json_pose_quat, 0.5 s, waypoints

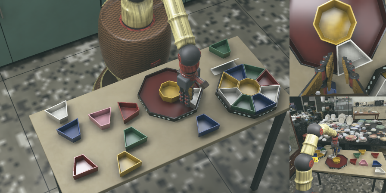R 645 -148 849, -1 6 -100, -27 96 6, 22. Camera 1572 -971 2439, -51 34 -79, 56 83 -1
{"arm": {"position": [0.645, -0.148, 0.849], "rotation": [0.000, 0.135, -0.990, -0.030], "gripper": 0.022}}

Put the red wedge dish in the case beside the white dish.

{"arm": {"position": [0.627, -0.204, 0.886], "rotation": [0.002, 0.308, -0.951, 0.023]}}
